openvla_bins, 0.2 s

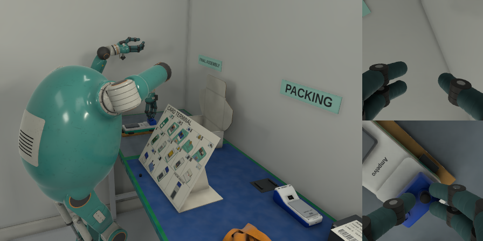R -182 -29 1687, -3 94 35, 36 -32 88, 14, tips 0 -16 146, 12 15 146, -12 15 147. L -245 -465 1680, 79 -39 47, -60 -68 43, 33, tips 0 26 146, 12 -24 147, -12 -25 147. Base. Camera 659, 4 -93 -35

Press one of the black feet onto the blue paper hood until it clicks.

129 121 127 130 128 127 28 128 128 128 128 128 128 128 128 128 128 128 128 128 128 128 67 128 128 128 128 128 128 128 128 128 128 128 128
